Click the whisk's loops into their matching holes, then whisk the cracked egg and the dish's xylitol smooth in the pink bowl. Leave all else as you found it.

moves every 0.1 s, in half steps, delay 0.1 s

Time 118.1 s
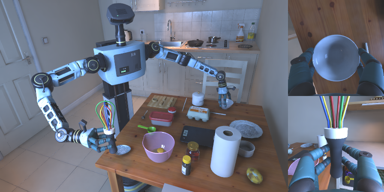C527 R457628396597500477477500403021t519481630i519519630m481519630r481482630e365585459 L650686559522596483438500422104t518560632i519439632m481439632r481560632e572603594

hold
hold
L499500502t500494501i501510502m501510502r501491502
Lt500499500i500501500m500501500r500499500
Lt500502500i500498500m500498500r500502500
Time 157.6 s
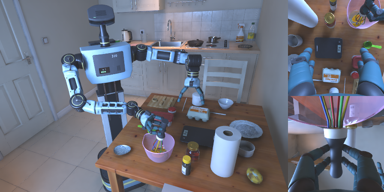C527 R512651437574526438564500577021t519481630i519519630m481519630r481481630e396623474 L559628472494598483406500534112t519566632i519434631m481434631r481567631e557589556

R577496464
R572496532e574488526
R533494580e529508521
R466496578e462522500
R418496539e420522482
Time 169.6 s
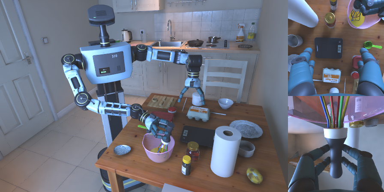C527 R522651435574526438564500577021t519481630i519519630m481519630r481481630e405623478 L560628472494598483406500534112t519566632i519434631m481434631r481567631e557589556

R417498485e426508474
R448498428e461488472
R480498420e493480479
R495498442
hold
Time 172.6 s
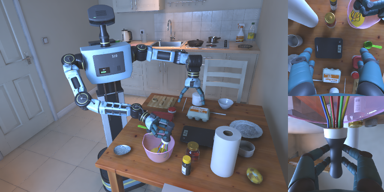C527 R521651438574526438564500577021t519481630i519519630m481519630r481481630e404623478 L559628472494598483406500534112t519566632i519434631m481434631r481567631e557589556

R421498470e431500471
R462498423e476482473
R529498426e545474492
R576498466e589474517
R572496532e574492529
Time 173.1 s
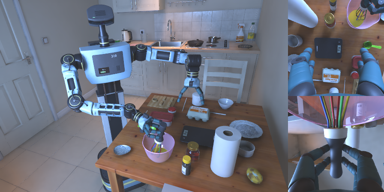C527 R517651429574526438564500577021t519481630i519518630m481519630r481481630e401622475 L559628471494598483406500534112t519566632i519434631m481434631r481567631e557589556

R532496582e530510527
R466496578e462524506
R418496539e420524485
R421498470e432506473
R462498423e474486474
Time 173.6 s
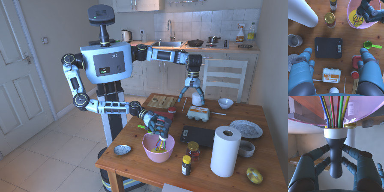C527 R513651438574526438564500577021t519481630i519519630m481519630r481481630e397625476 L559628472494598483406500534112t519566632i519434631m481434631r481567631e557589556

R529498426e545474495
R574498465e589474517
R571496533e574492529
R532496582e530512527
R466496578e462526506
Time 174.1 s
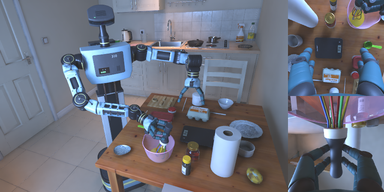C527 R521651432574526438564500577021t519481630i519519630m481519630r481481630e406622477 L560628472494598483406500534112t519566632i519434631m481434631r481567631e557589556

R419496537e420524485
R421498470e432504473
R462498423e476484476
R529498426e545474495
R574498465e590474518
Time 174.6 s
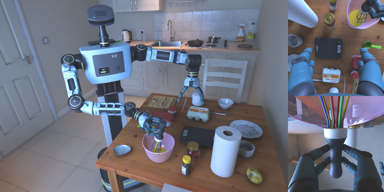C527 R513651431574526438564500577021t519481630i519519630m481519630r481481630e398623474 L559628471494598483406500534112t519566632i519434631m481434631r481567631e557589556

R571496533e574492529
R532496582e530512527
R466496578e462526506
R418496539e420524485
R421496470e432504473
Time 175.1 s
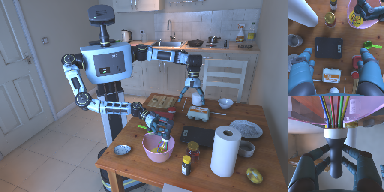C527 R519651439574526438564500577021t519481630i519519630m481519630r481481630e400624477 L559628472494598483406500534112t519566632i519434631m481434631r481567631e557589556

R462498423e476486476
R529498426e545474495
R574498465e590474516
R572496532
R533496580
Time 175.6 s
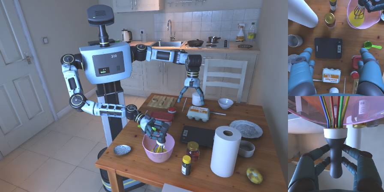C527 R519651429574526438564500577021t519481630i519519630m481519630r481481630e405621476 L559628471494598483406500534112t519566632i519434631m481434631r481567631e557589556

R466496578
R418496539
R421498470
R462498423
R529498426
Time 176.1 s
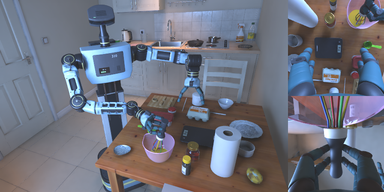C527 R512651434574526438564500577021t519481630i519519630m481519630r481481630e396624475 L559628472494598483406500534112t519566632i519434631m481434631r481567631e557589556

R576498466
R571498533e574488526
R532496582e530508524
R466496578e462522503
R418496539e420522485
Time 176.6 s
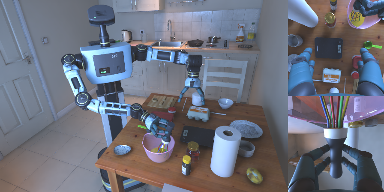C527 R522651436574526438564500577021t519481630i519519630m481519630r481481630e404623478 L560628472494598483406500534112t519566632i519434631m481434631r481567631e557589556

R421498470e432504473
R462498423e474484474
R529498426e546474493
R574498465e589474517
R572496532e574492529
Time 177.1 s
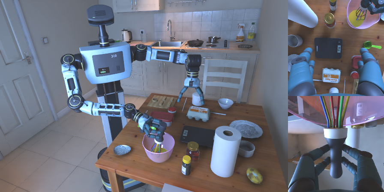C527 R517651429574526438564500577021t519481630i519519630m481519630r481481630e401622475 L559628471494598483406500534112t519566632i519434631m481434631r481567631e557589556

R533496580e530512527
R468496579e462526506
R419496540e419524486
R421498470e430504472
R452498423
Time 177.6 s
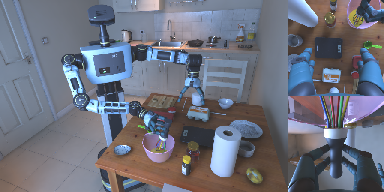C527 R513651438574526438564500577021t519481630i519519630m481519630r481481630e397625476 L559628472494598483406500534112t519566632i519434631m481434631r481567631e557589556

R483498422
R496498451
R498496480
hold
hold
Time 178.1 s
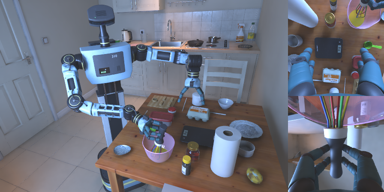C527 R512651428574526438564500577021t519481630i519519630m481519630r481481630e396622473 L559628472494598483406500534112t519566632i519434631m481434631r481567631e557589556

hold
R542498505
R579498517
R574498554
R537498588
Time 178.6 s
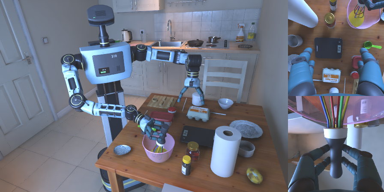C527 R518651429574526438564500577021t519481630i519519630m481519630r481481630e405622477 L559628472494598483406500534112t519566632i519434631m481434631r481567631e557589556

R468498579
R419496540e420522485
R421498470e431500471
R459498423e476482473
R529498426e545472492
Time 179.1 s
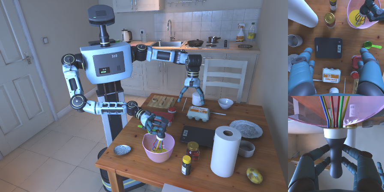C527 R512651435574526438564500577021t519481630i519519630m481519630r481481630e396624475 L558628472494598483406500534112t519566632i519434631m481434631r481567631e557589556

R574498465e589474517
R572496532e574490529
R533496580e530512527
R466496578e462526506
R418496539e419524486
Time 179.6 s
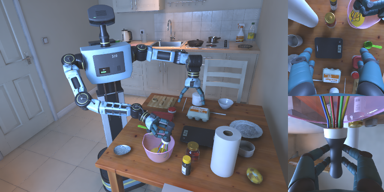C527 R522651436574526438564500577021t519481630i519519630m481519630r481481630e404623478 L560628472494598483406500534112t519566632i519434631m481434631r481567631e557589556

R421498470e430504472
R459498423e474484474
R527498427e543474494
R574498465e589474517
R572496532e576492530
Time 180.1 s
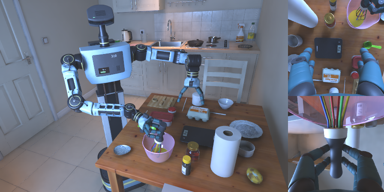C527 R514651430574526438564500577021t519481630i519519630m481519630r481481630e401622475 L559628471494598483406500534112t519566632i519434631m481434631r481567631e557589556

R533496580e530512527
R466496578e462526506
R418496539e420524485
R421498470e432504473
R462498423e476484476
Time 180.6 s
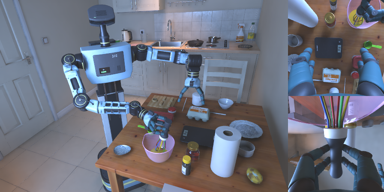C527 R513651438574526438564500577021t519481630i519519630m481519630r481481630e397625476 L559628472494598483406500534112t519566632i519434631m481434631r481567631e557589556

R529498426e545474495
R576498466e589474517
R571498533e574492529
R532496582e528512525
R466496578e461526504
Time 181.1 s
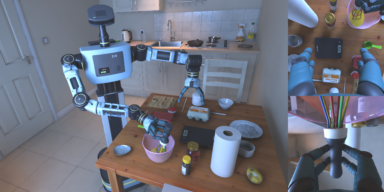C527 R521651432574526438564500577021t519481630i519519630m481519630r481481630e406622478 L560628472494598483406500534112t519566632i519434631m481434631r481567631e557589556

R418496539e420524485
R421498470e432504473
R462498423e476484476
R529498426e545474495
R576498466e590474518
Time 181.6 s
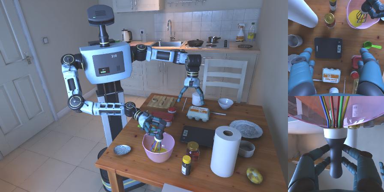C527 R513651431574526438564500577021t519481630i519519630m481519630r481481630e397623475 L559628471494598483406500534112t519566632i519434631m481434631r481567631e557589556

R571496533e574492529
R533496580e530512527
R466496578e461526504
R418496539e419524486
R421498470e432504473
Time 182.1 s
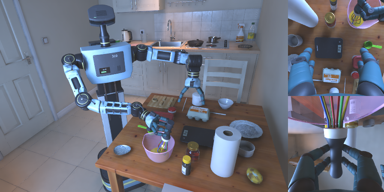C527 R519651439574526438564500577021t519481630i519519630m481519630r481481630e400625477 L559628472494598483406500534112t519566632i519434631m481434631r481567631e557589556

R462498423e476484476
R529498426e545474495
R574498465e589474517
R571496533e574492529
R532496582e528512525
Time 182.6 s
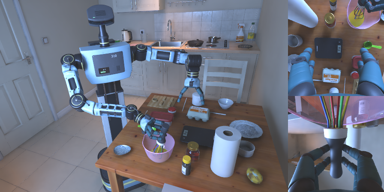C527 R519651429574526438564500577021t519481630i519519630m481519630r481481630e405622477 L559628471494598483406500534112t519566632i519434631m481434631r481567631e557589556

R466496578e462526506
R418496539e420524485
R421498470e432504473
R462498423e476486476
R529498426i501456468m501456467r501543469e545474495
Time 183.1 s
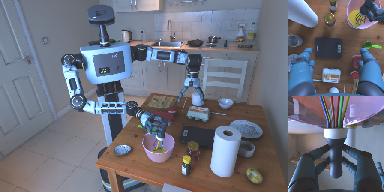C527 R512651437574526438564500577021t519481630i519519630m481519630r481481630e396624475 L559628472494598483406500534112t519566632i519434631m481434631r481567631e557589556

R576498466i501457468m501456467r501543469e589474517
R571496533i501457468m501456467r501543469e574490529
R532496582i501457468m501456467r501543469e530512527
R466496578i501456468m501456467r501543469e462526506
R418496539i501456468m501456467r501543469e419524486
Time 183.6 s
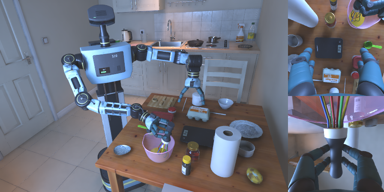C527 R521651438574526438564500577021t519481630i519519630m481519630r481481630e404624478 L559628472494598483406500534112t519566632i519434631m481434631r481567631e557589556

R421498470i501456468m501456467r501543469e432506473
R462498423i501456468m501456467r501543469e476484476
R529498426i501456468m501456467r501543469e546474493
R576498466i501457468m501456467r501543469e590472516
R571498533i501457468m501456467r501543469
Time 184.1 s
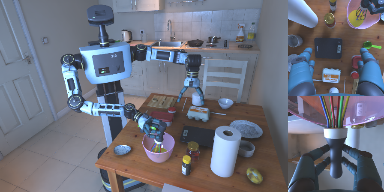C527 R515651429574526438564500577021t519481630i519519630m481519630r481481630e401622476 L559628471494598483406500534112t519566632i519434631m481434631r481567631e557589556

R533496580i501457468m501456467r501543469
R466496578i501457468m501456467r501543469
R418496539i501457468m501456467r501543469
R421498470i501456468m501456467r501543469
R462498423i501456468m501456467r501543469
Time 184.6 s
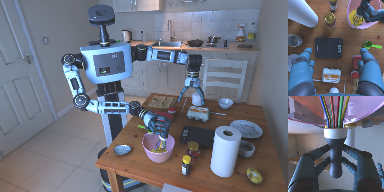C527 R515651439574526438564500577021t519481630i519519630m481519630r481481630e397626477 L559628472494598483406500534112t519566632i519434631m481434631r481567631e557589556

R527498427i501456468m501456467r501543469
R574496465i501457468m501456467r501543469
R571496533i501457468m501456467r501543469e574488526
R533496580i501457468m501456467r501543469e530508524
R466496578i501456468m501456467r501543469e462522503
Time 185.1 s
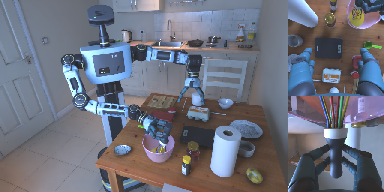C527 R522651434574526438564500577021t519481630i519519630m481519630r481481630e405623478 L560628472494598483406500534112t519566632i519434631m481434631r481567631e557589556

R422496543i501456468m501456467r501543469e423524487
R443498495i501456468m501456467r501543469e450508483
R489498466i501456468m501456467r501543469
R520498465i501457468m501456467r501543469
Ri501457468m501456467r501543469
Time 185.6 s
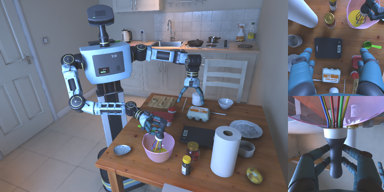C527 R515651436574526438564500577021t519481630i519519630m481519630r481481630e399624477 L559628472494598483406500534112t519566632i519434631m481434631r481567631e557589556

Ri501456468m501456467r501543469
Ri501456468m501456467r501543469
Ri501457468m501456467r501543469
Ri501457468m501456467r501543469
Ri501457468m501456467r501543469
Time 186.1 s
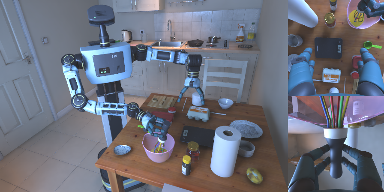C527 R516651434574526438564500577021t519481630i519519630m481519630r481481630e400624476 L559628472494598483406500534112t519566632i519434631m481434631r481567631e557589556

R499488502i501456468m501456467r501543469
R499476502i501456468m501456467r501543469
R497454500i501457468m501456467r501543469
R497440500i501457468m501456467r501543469
R499440502i501457468m501456467r501543469
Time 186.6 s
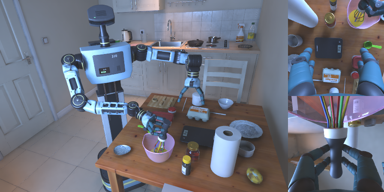C527 R517646434574526438564500577021t519481630i519519630m481519630r481481630e400622475 L559628472494598483406500534112t519566632i519434631m481434631r481567631e557589556

R499452502i501456468m501456467r501543469
R500470500i501456468m501456467r501543469
R497480500i501457468m501456467r501543469
R497476500i501457468m501456467r501543469
R498460499498500499500i501457468m501456467r501543469
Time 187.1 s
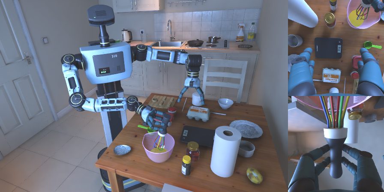C527 R517640434574526438564500577021t519481630i519519630m481519630r481481630e399620473 L559628472494598483406500534112t519566632i519434631m481434631r481567631e557589556

R501428498i501457468m501456467r501543469
R502398497500500497500i501457468m501456467r501543469
R489386494508502493500i501457468m501456467r501543469e495456468
R472390490517502485500i501456468m501456467r501543469e477464468
R436418484532506469500i501456468m501456467r501543469e441494478
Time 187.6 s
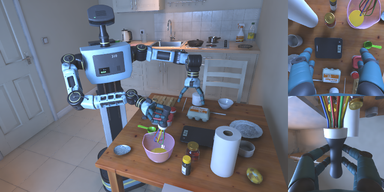C527 R516623433575526439564496576021t519481630i519519630m481519630r481481630e398614468 L559628472494598483406500534112t519566632i519434631m481434631r481567631e557589556

R401450477549508455500i501457468m501456467r501543469
R373478473562512442500i501457468m501456467r501543469
R357494470570512435500i501457468m501456467r501543469
R350502470572514432500i501457468m501456467r501543469
R347504470573514431500i501457468m501456467r501543469
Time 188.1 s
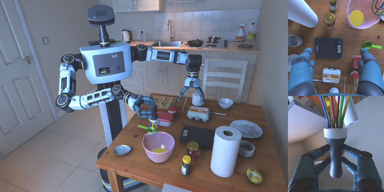C527 R497617429579523442560452564021t519481630i519519630m481519630r481481630e377621470 L559628472494598483406500534112t519566632i519434631m481434631r481567631e557589556

R347506470573514431500i501457468m501456467r501543469
R346506469573514431500i501457468m501456467r501543469
R346508469573514431500i501457468m501456467r501543469
R346508472575514429500i501457468m501456467r501543469
R346510472575514429500i501457468m501456467r501543469
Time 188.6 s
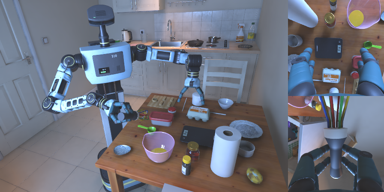C527 R468618423582514444531408523021t519481630i519518630m481519630r481481630e351626483 L559628472494598483406500534112t519566632i519434631m481434631r481567631e557589556

R348512473576514430500i501457468m501456467r501543469
R348516473575514432500i501457468m501456467r501543469
R348518473573514431500i501457468m501456467r501543469
R348520473572514432500i501457468m501456467r501543469
R348522473573514431500i501457468m501456467r501543469
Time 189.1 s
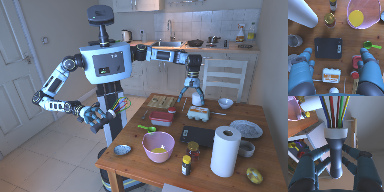C527 R439620418581505442487405472021t519481630i519518630m481519630r481481630e331620497 L559628472494598483406500534112t519566632i519434631m481434631r481567631e557589556

R348522473575514432500i501457468m501456467r501543469
R348522473575514432500i501457468m501456467r501543469
R349520474574516433500i501457468m501456467r501543469e442386512
R350520473572516432500i501457468m501456467r501543469
R355520473571516434500i501457468m501456467r501543469
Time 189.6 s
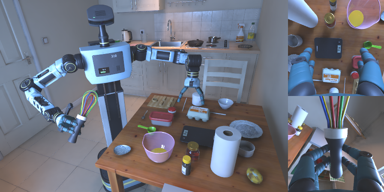C527 R410625412577500436447444436021t519481630i519518630m481519630r481481630e317598501 L559628472494598483406500534112t519566632i519434631m481434631r481567631e557589556

R364518475568514437500i501457468m501456467r501543469
R390514481558510447500i501457468m501456467r501543469
R415508488542508460500i501457468m501456467r501543469e490496528
R445504495526506474500i501457468m501456467r501543469e494508523
Ri501457469m501456468r501543469
